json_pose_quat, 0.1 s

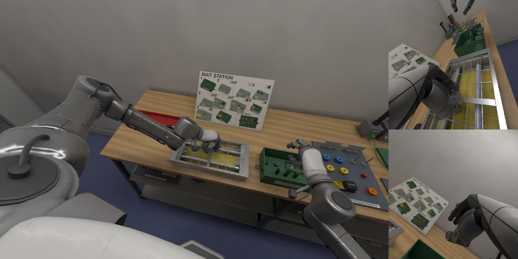R 608 -181 213, 67 22 -71, 67 22 71, 25, tips 15 30 134, 26 71 136, 7 71 136, -11 44 71. L 586 136 71, 3 -8 -100, -69 72 -7, 25, tips 14 -25 134, 26 -66 135, 8 -66 135, -11 -47 60. Base. Head 24 49. Camera 127 31 760, 60 26 -75, 40 -92 0
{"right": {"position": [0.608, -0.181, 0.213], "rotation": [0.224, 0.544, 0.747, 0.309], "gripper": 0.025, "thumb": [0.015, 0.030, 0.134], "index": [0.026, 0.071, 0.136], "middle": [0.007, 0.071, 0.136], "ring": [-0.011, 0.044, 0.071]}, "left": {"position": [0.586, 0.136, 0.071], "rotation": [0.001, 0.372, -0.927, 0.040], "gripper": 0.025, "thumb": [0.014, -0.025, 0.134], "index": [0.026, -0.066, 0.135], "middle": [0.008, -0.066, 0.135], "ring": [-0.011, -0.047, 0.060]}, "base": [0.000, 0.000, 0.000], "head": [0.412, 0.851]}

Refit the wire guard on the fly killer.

{"right": {"thumb": [0.015, 0.030, 0.133], "middle": [0.007, 0.072, 0.136]}, "left": {"position": [0.586, 0.135, 0.069], "gripper": 0.010, "thumb": [0.010, -0.052, 0.126], "index": [0.024, -0.050, 0.129], "middle": [0.006, -0.054, 0.129]}}
